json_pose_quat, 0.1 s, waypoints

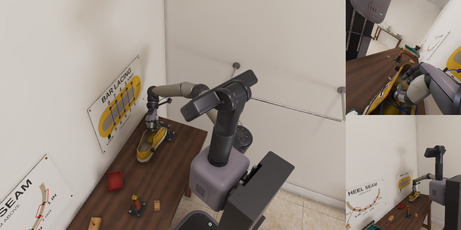R 477 -92 115, -45 11 -89, -33 90 28, 5, tips 14 27 91, 15 52 92, 5 36 62, -8 34 56. Base. Camera -161 426 1098, 48 -49 -73, -71 -71 0
{"arm": {"position": [0.477, -0.092, 0.115], "rotation": [0.216, 0.195, -0.951, -0.102], "gripper": 0.005, "thumb": [0.014, 0.027, 0.091], "index": [0.015, 0.052, 0.092], "middle": [0.005, 0.036, 0.062], "ring": [-0.008, 0.034, 0.056]}, "base": [0.000, 0.000, 0.000]}

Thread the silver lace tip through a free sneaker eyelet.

{"arm": {"position": [0.471, -0.098, 0.121], "rotation": [0.081, 0.226, -0.966, -0.093], "thumb": [0.015, 0.027, 0.091], "middle": [0.005, 0.037, 0.062], "ring": [-0.008, 0.033, 0.055]}}
